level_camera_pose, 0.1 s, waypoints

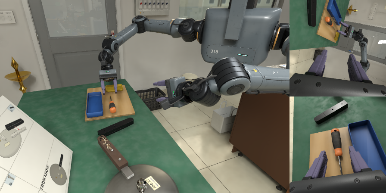R -191 414 873, 17 71 -69, -97 0 -23, 55. L 55 290 611, -55 35 76, -20 -94 28, 52. Base. Camera 499, 0 45 89, 100 0 0
R452604468517571431403500477055 L514573403445535576480406528052 B500500500

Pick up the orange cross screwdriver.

L514573403445536576479407529052
